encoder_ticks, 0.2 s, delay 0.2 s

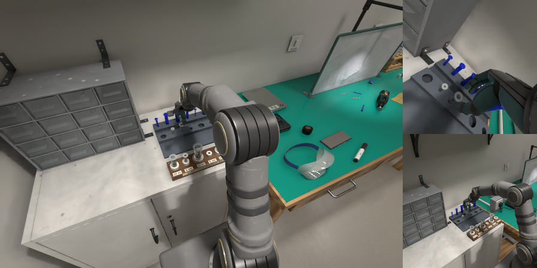R joints 14 20 9 96 1 27 -7, 577 -38 89, -1 0 -100, 100 -2 -1, 31, tips 13 17 105, 20 61 106, 6 61 106. Torso joints 538. Base. Head -24 46. Camera 14 126 603, 63 -28 -72, -41 -91 0
2211,2278,2150,3144,2060,2357,1970,31,13,17,105,20,61,106,6,61,106,538,0,0,2048,1774,2571

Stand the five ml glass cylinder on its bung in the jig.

2198,2298,2144,3135,2050,2341,1982,32,13,17,105,20,62,105,5,61,106,538,0,0,2048,1774,2571
